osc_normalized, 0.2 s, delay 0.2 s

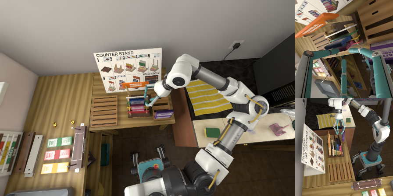R 532 -77 236, 9 43 -90, -87 -41 -29, 33, tips 0 -22 199, 20 12 200, -20 12 199. Camera 286 -20 891, 36 -8 -93, -23 -97 0

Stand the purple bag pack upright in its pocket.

[-0.027, -0.050, 0.007, -0.019, -0.082, 0.194, 0.62, 0.000, 0.000, 0.000, 0.000, 0.000, 0.000, 0.000, 0.000, 0.000]
